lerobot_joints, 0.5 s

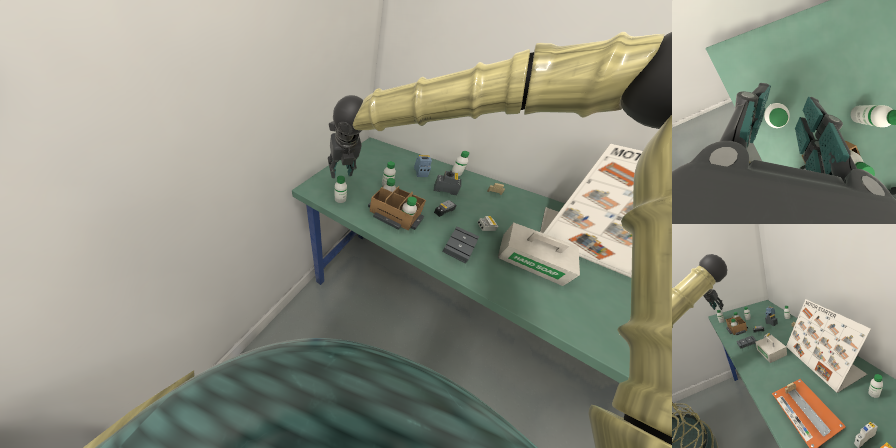R joints 119 8 66 97 95 54 58, 751 223 133, 37 21 -90, 51 -86 1, 46. Torso joints 469. Base. Camera 126 26 557, 65 22 -73, 33 -95 0
{"j1.pos": 118.6, "j2.pos": 8.4, "j3.pos": 66.2, "j4.pos": 96.8, "j5.pos": 94.7, "j6.pos": 54.3, "j7.pos": 57.6, "grip.pos": 41, "t1.pos": 468.9, "forward.pos": 0.0, "left.pos": 0.0, "turn_left.pos": 0.0}

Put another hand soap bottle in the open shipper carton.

{"j1.pos": 117.5, "j2.pos": 8.2, "j3.pos": 65.5, "j4.pos": 97.0, "j5.pos": 93.4, "j6.pos": 53.0, "j7.pos": 58.6, "grip.pos": 41, "t1.pos": 469.0, "forward.pos": 0.0, "left.pos": 0.0, "turn_left.pos": 0.0}
